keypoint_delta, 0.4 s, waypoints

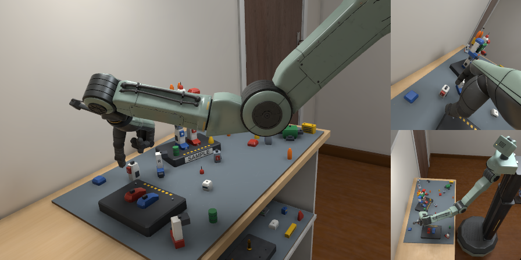R -211 370 806, -18 97 13, 47 -3 88, 41, tips 19 15 148, 19 97 150, 8 52 90, -13 48 79. Base. Camera 476, -3 36 93, 100 8 0

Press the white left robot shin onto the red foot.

R489513525496499520507499502t500500500i500500500m499500500r500501500 B500500499
